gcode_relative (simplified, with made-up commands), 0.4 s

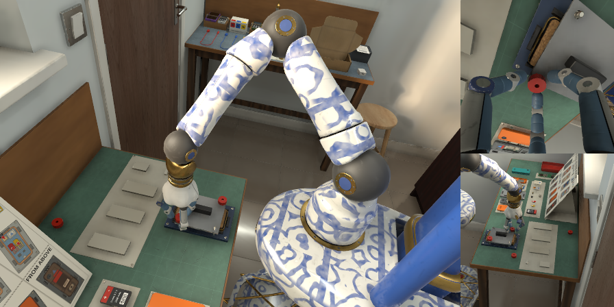R 433 83 49, -1 0 -100, -99 -14 1, 33, tips 0 -25 146, 21 12 147, -21 12 146. Base. Camera 213 526 737, 18 -72 -66, -93 -35 13

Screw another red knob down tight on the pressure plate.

G91 G1 X0.0 Y-0.2 Z0.8 A0.0 B0.0 C-2.4 S22.2
M100 (thumb) 0.0 5.8 0.0
M100 (index) -5.5 -3.0 -0.5
M100 (middle) 5.2 -2.9 0.1
